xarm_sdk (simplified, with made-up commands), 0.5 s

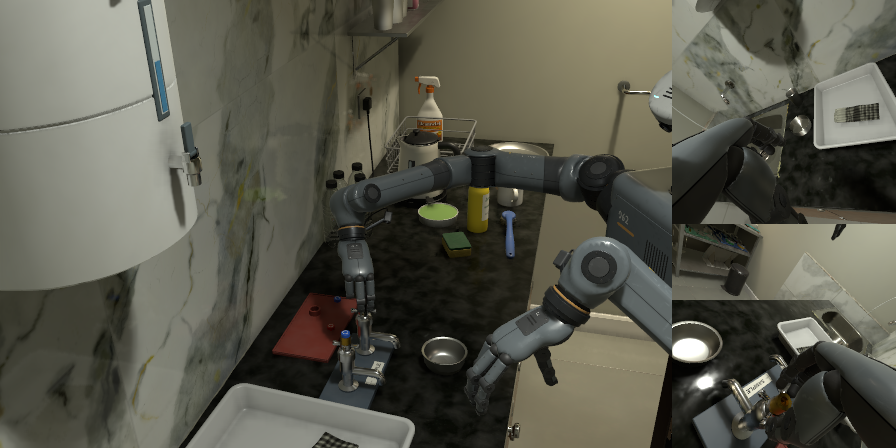R 621 -256 1013, 0 0 -100, 12 99 0, 35, tips 17 21 124, 26 72 125, 6 72 124, -13 40 66. L 523 306 1208, 0 0 -100, -100 0 0, 96, tips 17 13 122, 29 -106 123, 6 -107 125, -18 -107 121. Base. Camera 890 1052 1895, -14 -88 -46, -98 19 -5
right.set_servo_cartesian([620.9, -255.6, 1012.9, 179.9, 0.3, 173.2])
right.set_gripper_position(306)
right.move_thumb(16.7, 21.2, 123.7)
right.move_index(25.8, 72.4, 124.8)
right.move_middle(5.6, 72.1, 124.5)
right.move_ring(-13.1, 40.1, 66.5)
left.set_servo_cartesian([523.0, 306.4, 1207.7, -180.0, 0.0, -90.0])
left.set_gripper_position(850)
left.move_thumb(16.9, 12.7, 121.9)
left.move_index(29.1, -106.0, 123.5)
left.move_middle(5.6, -106.9, 124.6)
left.move_ring(-18.0, -107.0, 121.0)
base.move(0.0, 0.0, 0.0)

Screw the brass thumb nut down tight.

right.set_servo_cartesian([622.7, -255.2, 1012.4, 180.0, 0.2, 217.1])
right.set_gripper_position(203)
right.move_thumb(16.7, 28.9, 123.7)
right.move_index(25.3, 64.0, 124.9)
right.move_middle(5.6, 65.0, 124.5)
right.move_ring(-13.3, 40.2, 66.3)
left.set_servo_cartesian([523.0, 307.0, 1207.5, -180.0, 0.0, -90.0])
